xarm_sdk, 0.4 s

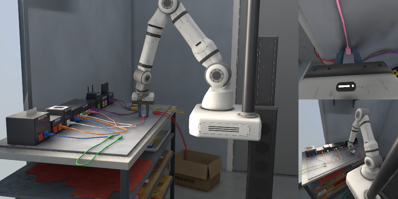R 443 -103 25, 5 -34 -94, 99 15 0, 29. Base. Camera -19 1758 434, 22 -96 -17, -97 -23 0
arm.set_servo_cartesian([443.3, -102.5, 24.7, 179.8, 20.1, 98.5])
arm.set_gripper_position(222)
base.move(0.0, 0.0, 0.0)

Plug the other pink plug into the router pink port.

arm.set_servo_cartesian([443.4, -102.5, 22.5, 179.8, 20.1, 99.0])
arm.set_gripper_position(0)
